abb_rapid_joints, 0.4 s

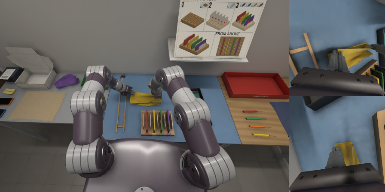R joints -22 70 8 75 -47 26 -26, 552 -72 855, 25 -25 -94, -97 -3 -25, 2. L joints 8 68 23 64 70 36 94, 564 140 847, 24 -52 -82, -32 -84 44, 6. Torso joints 816. Base. Head 5 57. Camera 14 7 1678, 54 4 -84, 8 -100 0
T_ROB_R: MoveAbsJ [-21.5,70.3,8.1,74.6,-47.4,25.9,-25.6], vmax, fine, tool0;
T_ROB_R: g_MoveTo 1.9;
T_ROB_L: MoveAbsJ [8.4,68.2,22.5,64.0,70.0,35.6,93.7], vmax, fine, tool0;
T_ROB_L: g_MoveTo 5.6;
Set_torso [816.1];
Set_base [0.0,0.0,0.0];
Set_head [4.6,57.2];

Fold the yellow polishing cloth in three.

T_ROB_R: MoveAbsJ [-22.5,65.1,9.9,80.3,-47.1,25.5,-24.4], vmax, fine, tool0;
T_ROB_R: g_MoveTo 0.5;
T_ROB_L: MoveAbsJ [8.4,63.2,24.9,69.2,70.0,34.7,92.7], vmax, fine, tool0;
T_ROB_L: g_MoveTo 0.1;
Set_base [0.0,-0.1,0.0];
Set_head [4.7,57.2];
